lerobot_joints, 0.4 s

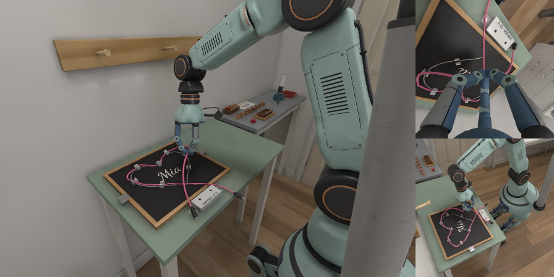R joints -3 8 104 13 68 -105, 383 74 913, -20 21 -96, -18 95 25, 0, tips 0 -5 147, 5 3 148, -10 6 148. Torso joints 129. Base. Camera -10 448 1271, 56 -66 -50, -75 -66 3
{"j1.pos": -2.8, "j2.pos": 7.6, "j3.pos": 104.3, "j4.pos": 13.3, "j5.pos": 67.8, "j6.pos": -105.1, "grip.pos": 0, "thumb_x.pos": 0.0, "thumb_y.pos": -5.3, "thumb_z.pos": 147.0, "index_x.pos": 4.6, "index_y.pos": 3.3, "index_z.pos": 147.6, "middle_x.pos": -9.8, "middle_y.pos": 5.8, "middle_z.pos": 147.8, "t1.pos": 128.6, "forward.pos": 0.0, "left.pos": 0.0, "turn_left.pos": 0.0}

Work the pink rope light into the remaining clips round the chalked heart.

{"j1.pos": -3.0, "j2.pos": 6.3, "j3.pos": 104.1, "j4.pos": 12.4, "j5.pos": 67.7, "j6.pos": -102.0, "grip.pos": 26, "thumb_x.pos": 0.0, "thumb_y.pos": 21.0, "thumb_z.pos": 128.7, "index_x.pos": -25.8, "index_y.pos": -15.1, "index_z.pos": 118.3, "middle_x.pos": 24.2, "middle_y.pos": -13.8, "middle_z.pos": 119.2, "t1.pos": 128.6, "forward.pos": -0.1, "left.pos": -0.1, "turn_left.pos": 0.0}
